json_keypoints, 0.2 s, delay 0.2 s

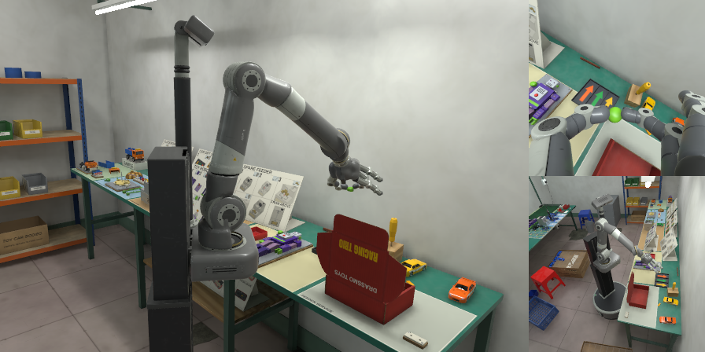R 574 268 1146, 46 52 -72, 85 -49 19, 16, tips 0 -23 158, 30 107 169, 0 16 161, -30 107 169. Base. Camera -3 -1156 1558, 16 96 -24, 99 -15 3
{"arm": {"points": [518.1, 206.1, 1232.7, 558.3, 277.1, 1142.9, 589.0, 259.2, 1149.8], "thumb": [0.0, -23.3, 158.1], "index": [30.3, 106.8, 169.5], "middle": [0.0, 16.3, 160.6], "ring": [-30.3, 106.7, 169.4]}, "base": [0.0, 0.0, 0.000]}

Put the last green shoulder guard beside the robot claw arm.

{"arm": {"points": [518.7, 205.1, 1232.2, 564.6, 273.6, 1144.3, 582.7, 263.2, 1148.3], "thumb": [0.0, -21.0, 157.1], "index": [30.3, 106.0, 170.3], "middle": [0.0, 10.3, 156.6], "ring": [-30.3, 105.9, 170.2]}, "base": [0.0, 0.0, 0.184]}
